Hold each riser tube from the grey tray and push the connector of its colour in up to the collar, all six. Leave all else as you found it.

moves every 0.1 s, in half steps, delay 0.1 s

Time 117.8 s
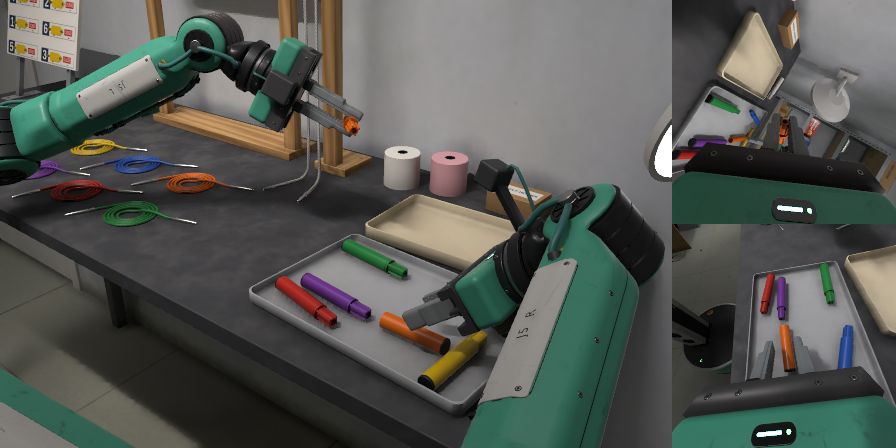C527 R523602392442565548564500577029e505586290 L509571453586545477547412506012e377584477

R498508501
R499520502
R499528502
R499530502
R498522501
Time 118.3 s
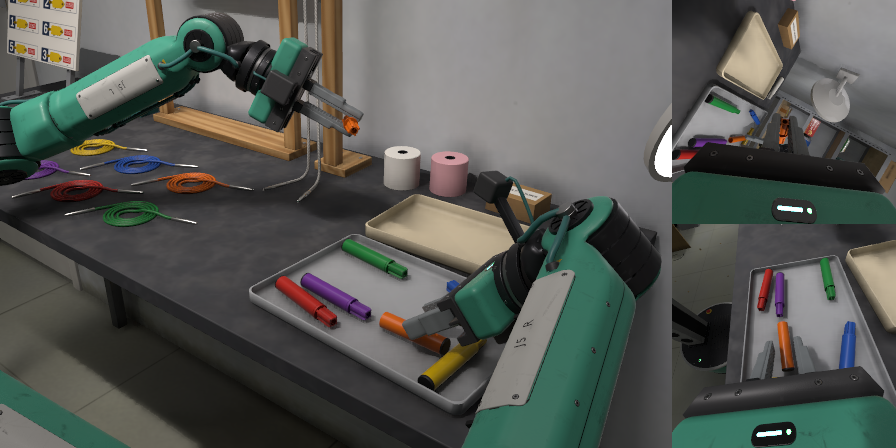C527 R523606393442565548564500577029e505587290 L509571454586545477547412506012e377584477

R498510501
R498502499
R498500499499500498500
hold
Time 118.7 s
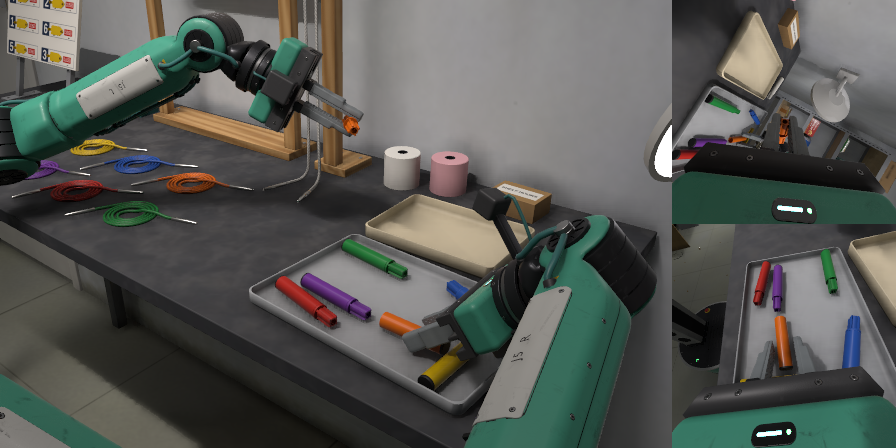C527 R523610393442565548564500577029e504588290 L509570454586545477547412506012e377584477

R498496501500500500471
hold
hold
hold
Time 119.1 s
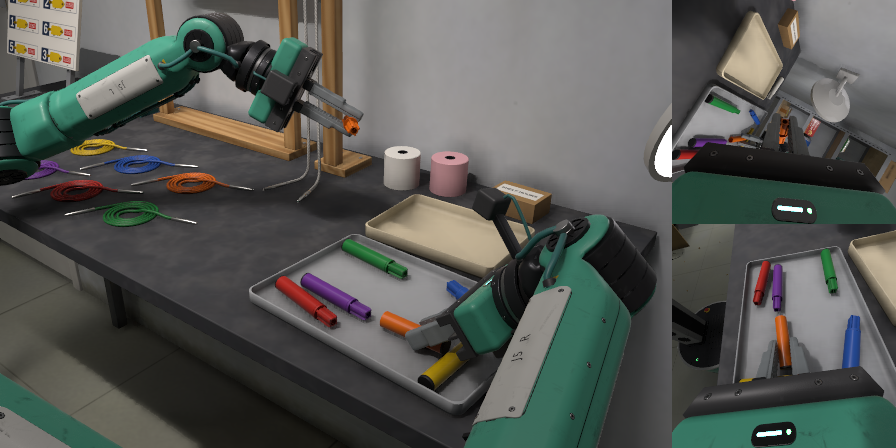C527 R523610393442566548564500577018e504588290 L509570454586545477547412506012e377584477

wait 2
R498482499
R496464501500502500500
R493446511497510505500
R487436520493518512500
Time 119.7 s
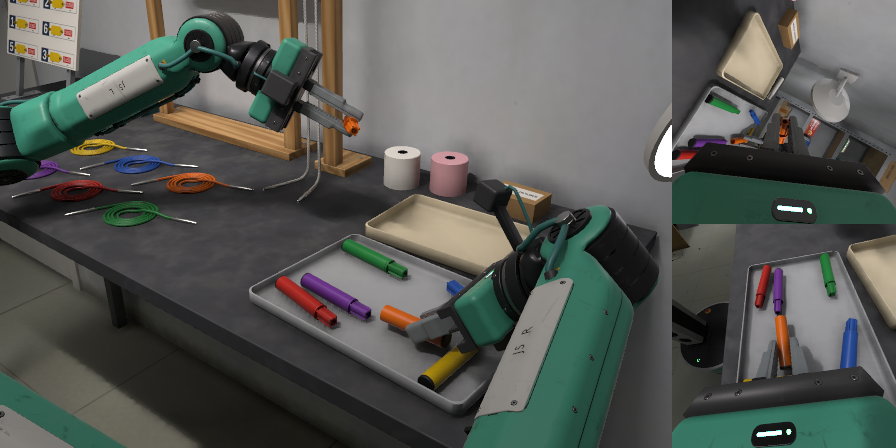C527 R523607393442566548564500577018e505587290 L509571454586545477547412506012e377584477

R482434530491524517500
R480438537491528517500
R479442542491530519500
R478444544491530519500
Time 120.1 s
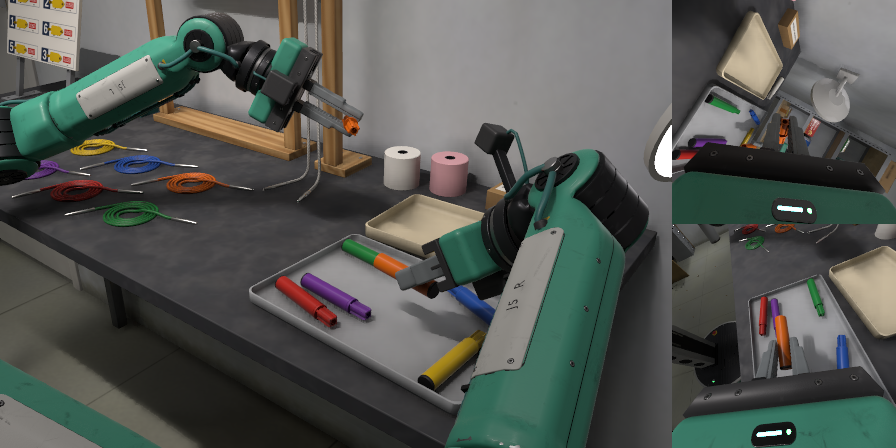C527 R520594399444563554576512564018e506585292 L509571454586545477547412506012e377584477

R476446545491530519500
R476448545489530520500
R476448547489530520500
R477448549491530517500
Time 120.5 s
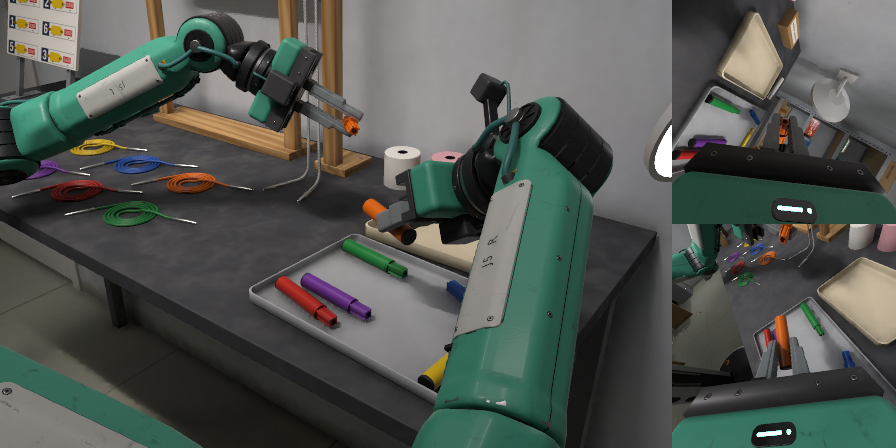C527 R516582409448559561585528544018e508583296 L509571454586545477547412506012e377584477

R475450549491530517500 L498498492
R477454550491528519500 L498496486
R480466554491526517500 L499496484
R484478553493522512500 L500498485
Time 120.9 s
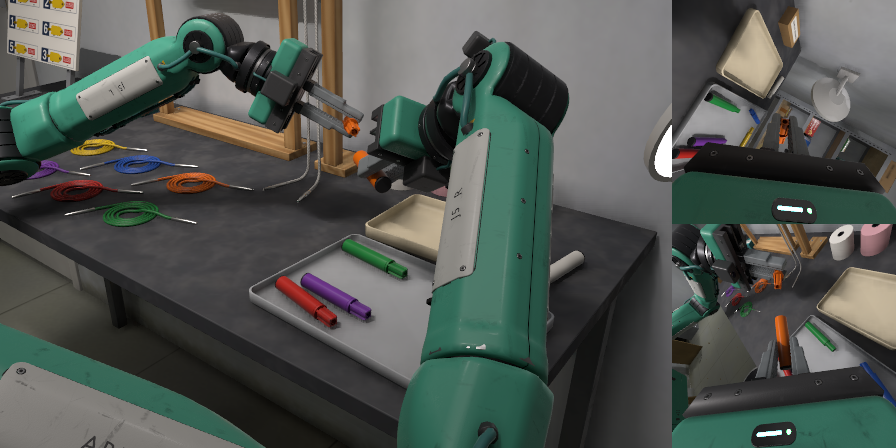C527 R511572420454558568588543523018e511581303 L509570452586545477547412506012e377584477

R489488533496512507500
hold
hold
hold
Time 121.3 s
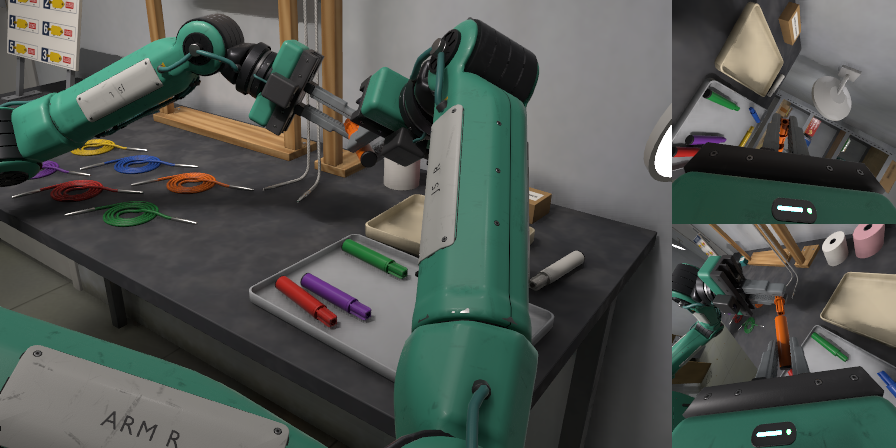C527 R509570427458557570586549512018e512581309 L509571450586545477547412506012e378584476

hold
L497496497499500502500
R498498501 L496496493
L497496488499500502500
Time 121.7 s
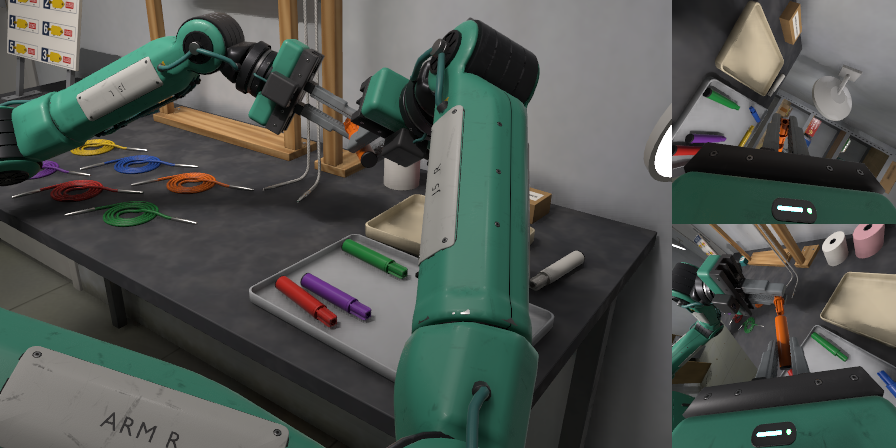C527 R509570427457557570586549512018e512581309 L509570450586545476548413507012e378584476

L497498488
L498498486
L499498484
L499498488
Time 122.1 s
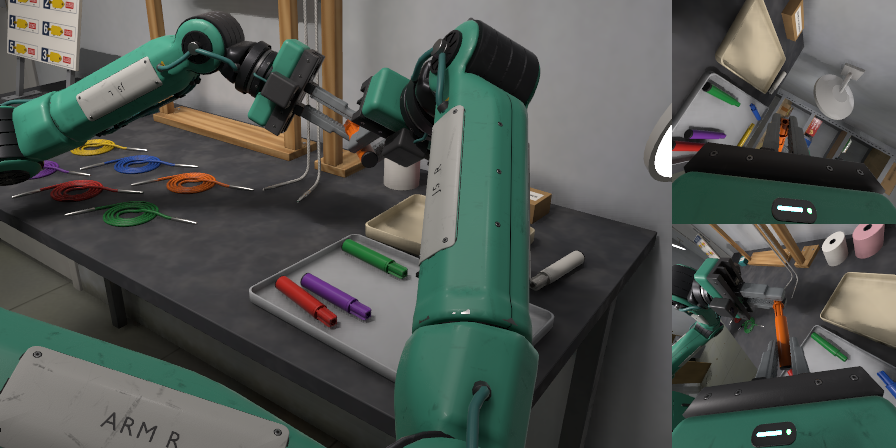C527 R509570427458558570586549512018e512581309 L509570448586546476549413507012e379583476

hold
hold
hold
L494498516
L491498534
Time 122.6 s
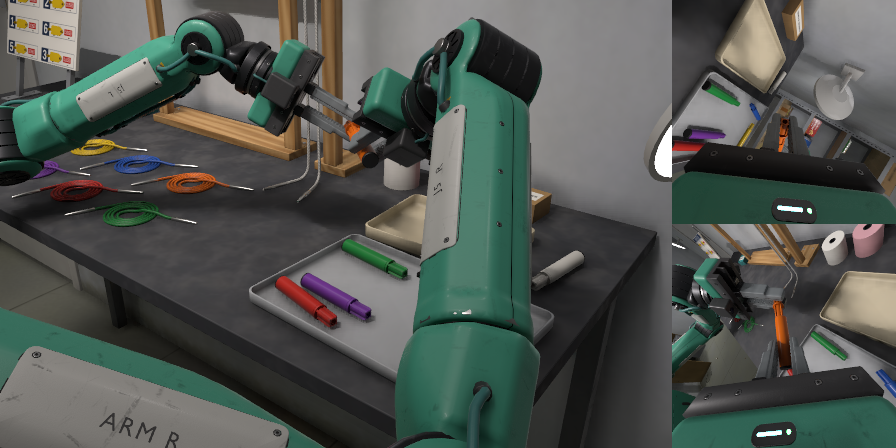C527 R509570427457558570586549512018e512581309 L509570447586546477549413507012e379583476

L493498525
L498498499
L499498490
hold
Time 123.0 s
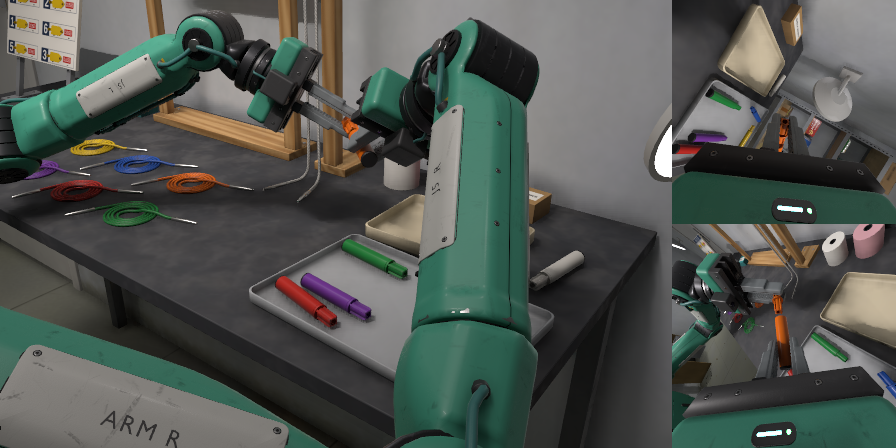C527 R509570428457557570586549512018e512581309 L509570451585546476549413507012e378583477

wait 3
R498498499
hold
hold
L499498496
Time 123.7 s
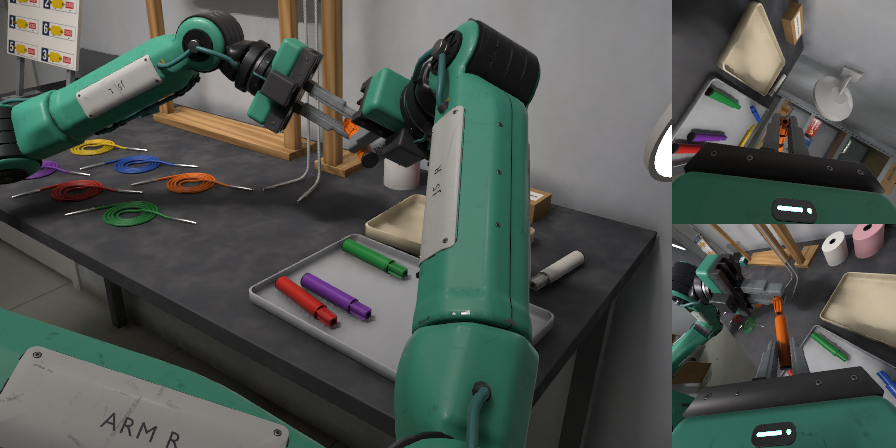C527 R509570427457557570586549512018e512581309 L509570450585546476549413507012e378583477

L500500492
L501498489
L500498487501498502500
L500498485
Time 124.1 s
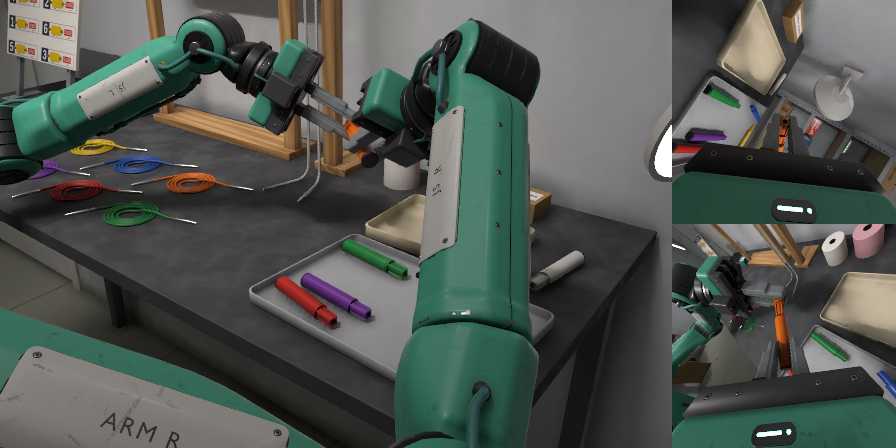C527 R509570427457557570586549512018e512581309 L510571449585546476549413507012e378583476

L497498484500500500500
L497498490
hold
hold
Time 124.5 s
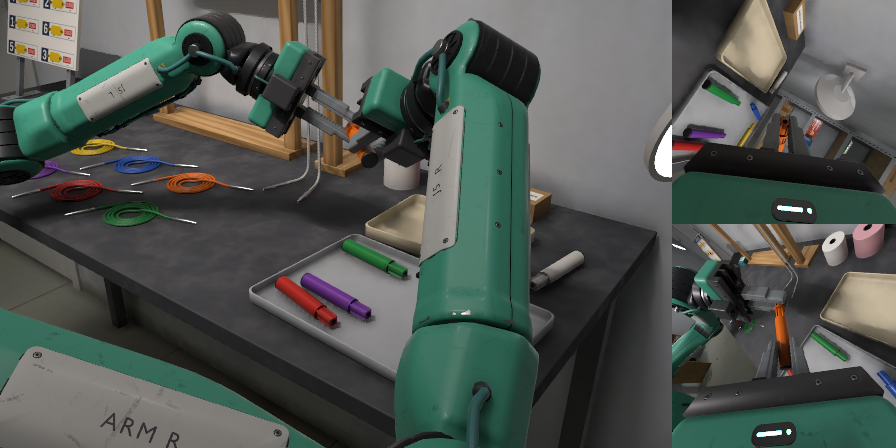C527 R509570427457557570586549512018e512581309 L510571446585547477549413507012e379583476

L499496488
L501498475e513508486
L502498466
L503498462
L502496464
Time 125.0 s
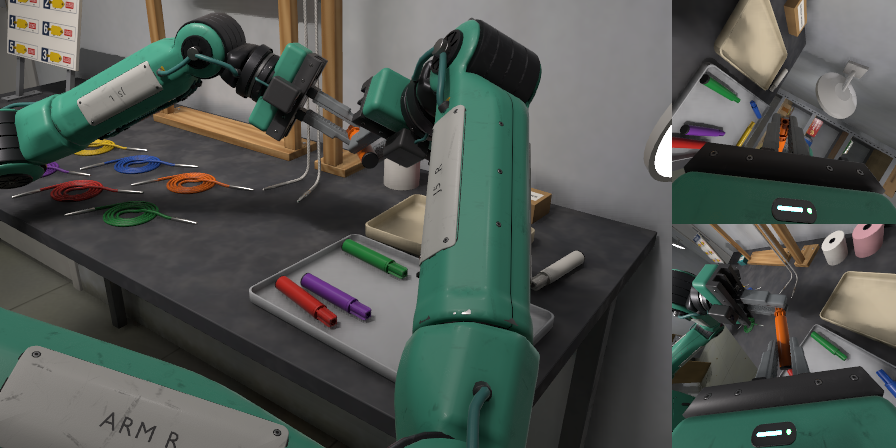C527 R510570427457558570586549512018e512581309 L510571443585547477550413508012e381584474

L502496464
L502498472
hold
L499496488
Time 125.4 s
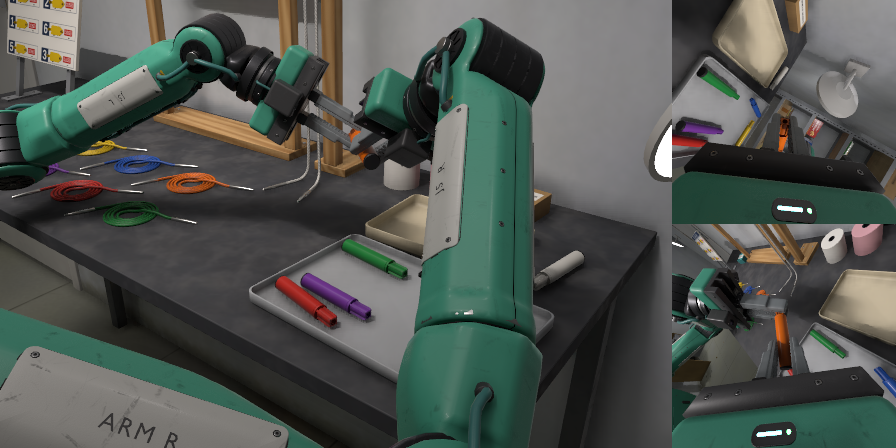C527 R510570426457559569586549512018e512580309 L511571440586547478550414508012e382584473

L496496501
L495496510
L494496514
L495496512
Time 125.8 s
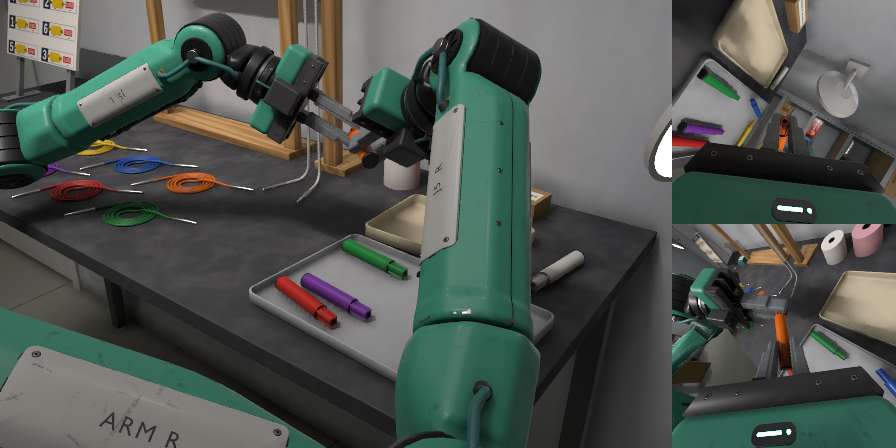C527 R509570427458558570586549512018e512581309 L511571441585547477550413507012e381584474

hold
R499498496500500500500
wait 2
L496498501
L497498497499500498522
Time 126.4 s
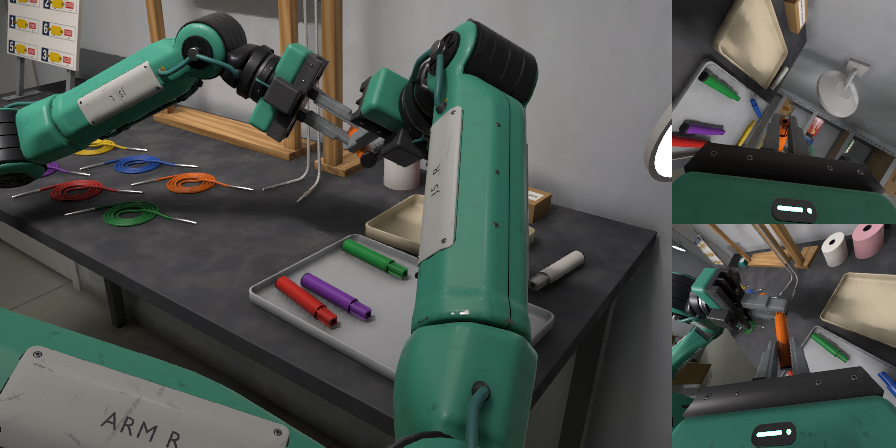C527 R509570428458557570586549512018e512581309 L510571442585547476550413507012e381583474

hold
L497496497500500500500
hold
R498498494 L492494502
